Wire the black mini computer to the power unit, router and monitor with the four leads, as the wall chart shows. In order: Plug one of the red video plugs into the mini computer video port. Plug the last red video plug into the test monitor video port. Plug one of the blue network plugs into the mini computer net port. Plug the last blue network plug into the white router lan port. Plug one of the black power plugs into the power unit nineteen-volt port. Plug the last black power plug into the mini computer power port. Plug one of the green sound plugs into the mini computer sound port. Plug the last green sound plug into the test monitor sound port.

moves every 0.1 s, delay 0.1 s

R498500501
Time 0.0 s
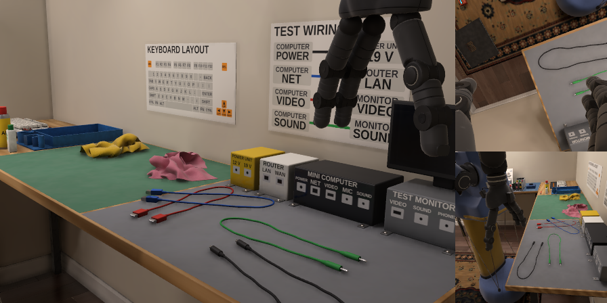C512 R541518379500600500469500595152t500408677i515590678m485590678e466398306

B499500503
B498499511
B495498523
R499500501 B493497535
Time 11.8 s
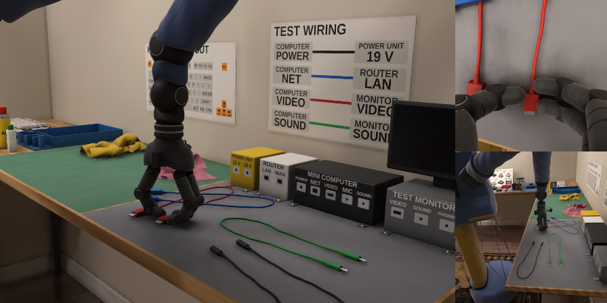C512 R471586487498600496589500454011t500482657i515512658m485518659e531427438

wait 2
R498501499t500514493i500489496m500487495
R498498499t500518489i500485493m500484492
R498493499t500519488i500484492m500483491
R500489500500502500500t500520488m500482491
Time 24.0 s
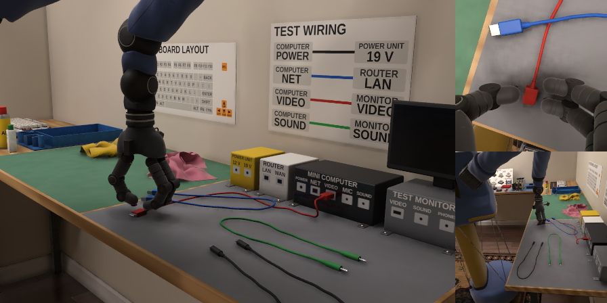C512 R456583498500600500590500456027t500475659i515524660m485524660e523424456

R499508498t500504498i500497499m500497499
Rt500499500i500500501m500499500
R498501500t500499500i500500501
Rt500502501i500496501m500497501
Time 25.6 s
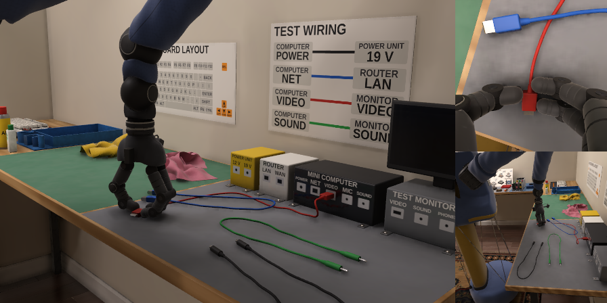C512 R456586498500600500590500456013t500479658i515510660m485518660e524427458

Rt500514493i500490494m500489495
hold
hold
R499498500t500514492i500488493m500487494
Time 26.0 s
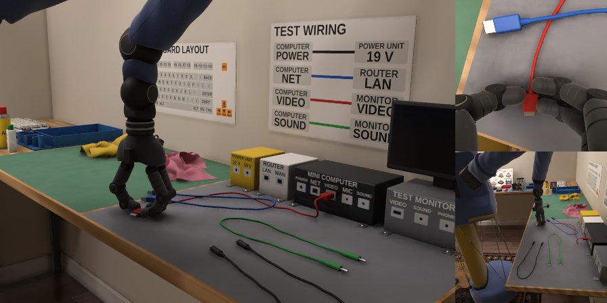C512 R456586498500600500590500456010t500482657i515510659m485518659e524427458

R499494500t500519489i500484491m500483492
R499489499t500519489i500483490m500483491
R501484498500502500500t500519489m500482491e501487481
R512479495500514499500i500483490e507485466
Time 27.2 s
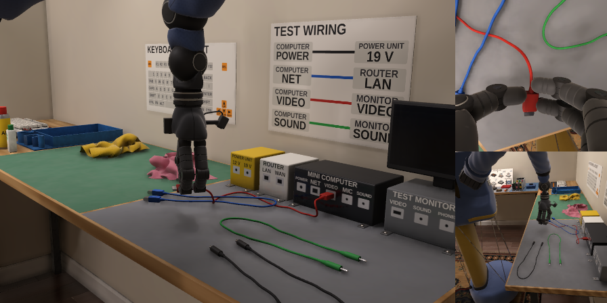C512 R484569487500600499522499402008t500483657i515509660m485518660e532422417

R541498486498536498500e509516455
R541500485498536499500e507518457
R541501485498536499500e506519458
R541500485499535499500e503519461
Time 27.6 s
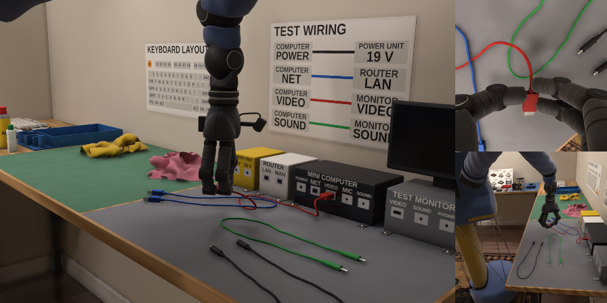C512 R501569480499600497469497405008t500483657i515509660m485518660e535429397

R540500486499535499500e503520462
R541500485499536499500e502522464
R541500485498536499500e502523466
R541500485498535499500e499514471
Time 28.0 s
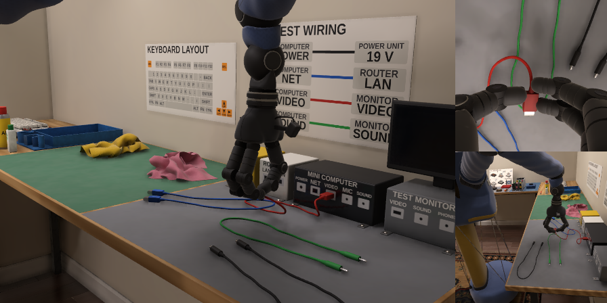C512 R518569474497600497426495433008t500483657i515509660m485518660e537439381

R541500485499535500500e496505475
R540500486499535500500e494496480
R540501485499536499500e494496482
R542501484499536499500e496506481
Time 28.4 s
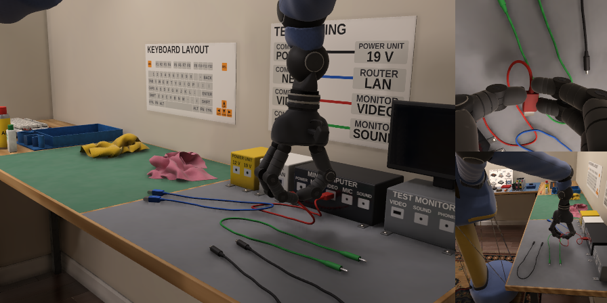C512 R536569467494600498403493479008t500483657i515509660m485518660e535443370

R541502485499535500500e497504483
R540504485500535500500e496498488
R541503485500536500500e497503488
R540504486500536500500
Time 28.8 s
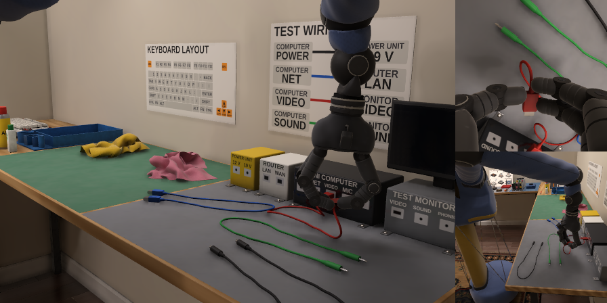C512 R553570460492600501405493530008t500483657i515509660m485518660e534444363

R539506489500534500500
R536510497500528499500
R529513504499520499500
R518511508499510499500
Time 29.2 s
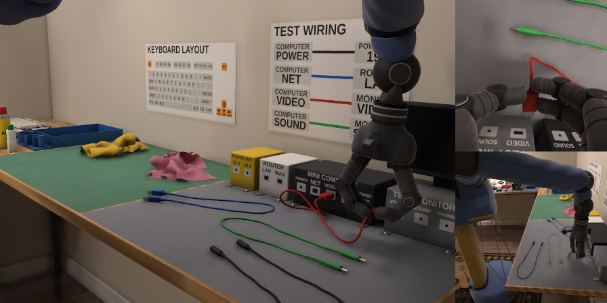C512 R569573457492600504428492569008t500483658i515509660m485518660e534451359

R509508508
R503503504
R500501501501500499500
hold
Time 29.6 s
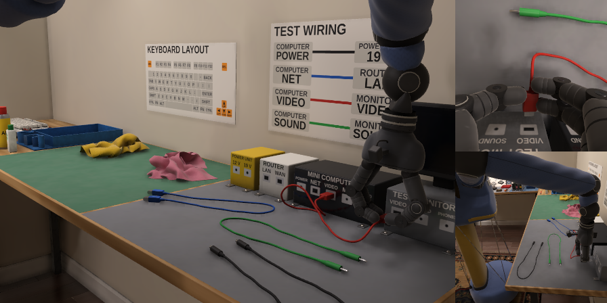C512 R574576460493600504432492573008t500483658i515509660m485518661e536452364

hold
hold
hold
hold
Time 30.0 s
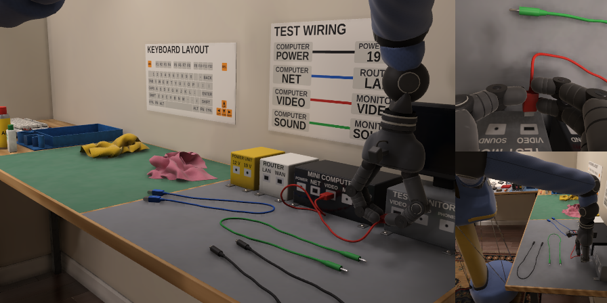C512 R574576460493600504432492573008t500483658i515509660m485518661e536453363

hold
R500499501501500502500
R502499502502499504500
R504499503503499505500
R503499504503499506500
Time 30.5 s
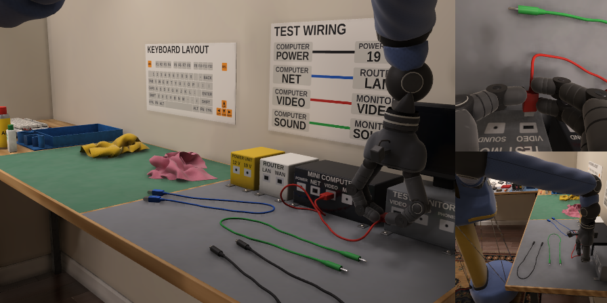C512 R574576460490599506432489572008t500483658i515509660m485518661e536453364

R503499505503499506500
R503500504503499506500
R503499504503500504500
R503499503
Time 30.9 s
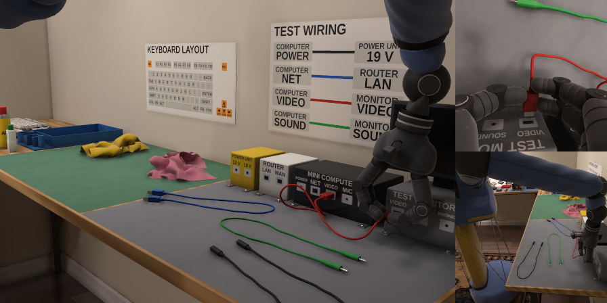C512 R576576462482598510432480571008t500483658i515509660m485518661e537453366

R503499503e500490509
R503500503
R503500504
R503500504
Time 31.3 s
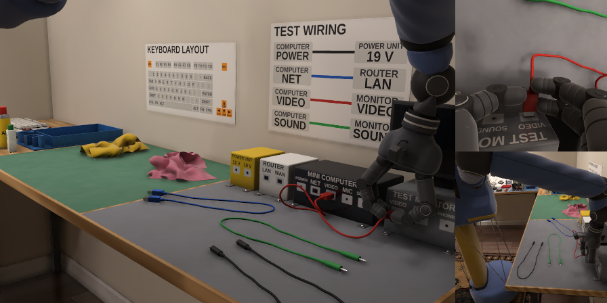C512 R578576464480597511433478571008t500483658i515509660m485518661e537451369

R503499504e500489512
R504499504
R506499505
R507500506i500482490m500481490e501491514
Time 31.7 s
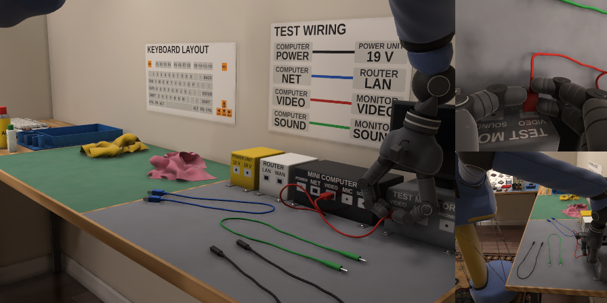C512 R579576465480597511433478571008t500483658i515509660m485518661e537448372

R507499507e500488515
R506499507
R508499508
R509499509
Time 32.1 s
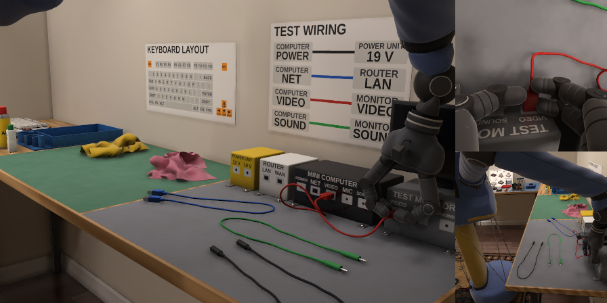C512 R580576466480597511432478570008t500483658i515509660m485518661e537446375

R500501500500500500500
R500500500
hold
R500500502
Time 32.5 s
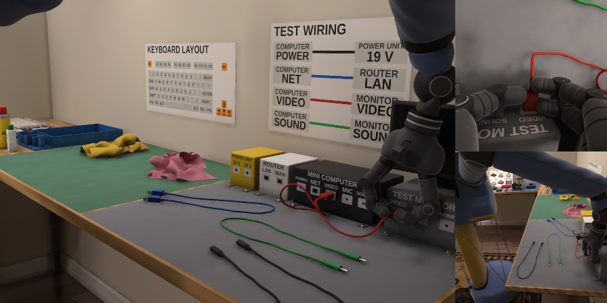C512 R580576466480597512432477570008t500483658i515509660m485518661e537447374

hold
hold
R500499502
R499499501t500515491i500489493m500486492
Rt500504497i500502497m500496496
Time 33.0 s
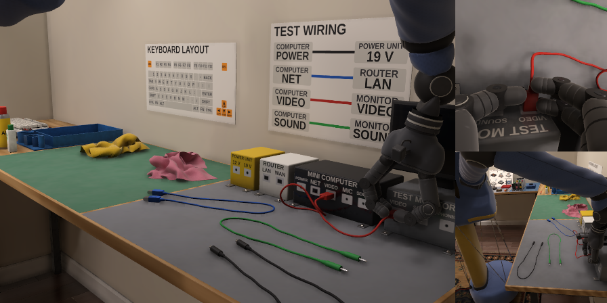C512 R579576466480597512432478570008t500483658i515509660m485518661e537446373

R499500500t500494501i500513500m500504499
R498500500t500493502i500514501m500505500
R498499500t500492502i500512502m500505500
R498497499t500496501i500505501
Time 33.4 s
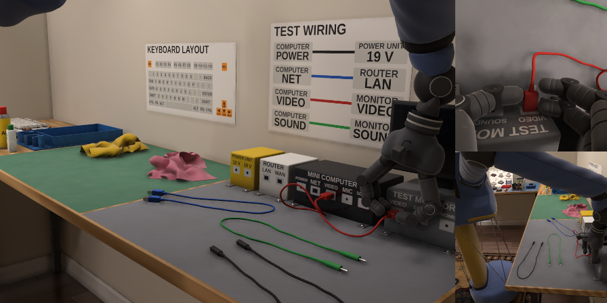C512 R579576466480597512432478570021t500477659i515520660m485521660e537446373

R498495499t500499500m500503500
R497488497499499499500
R493481498499497499500
R475480506499487498500m500499500
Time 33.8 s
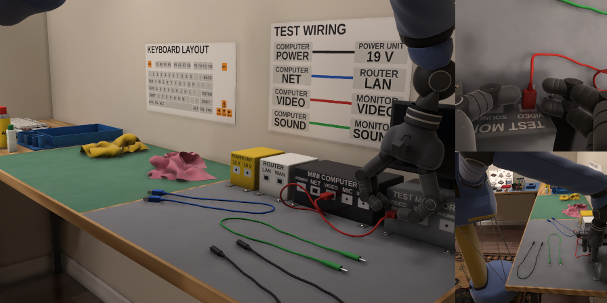C512 R579573465481598511431479569027t500475659i515523660m485524660e537445372

R455484517499476497500t500501500i500499500m500498500
R445491524498470496500
R442496526498469496500
R442499525499469497500
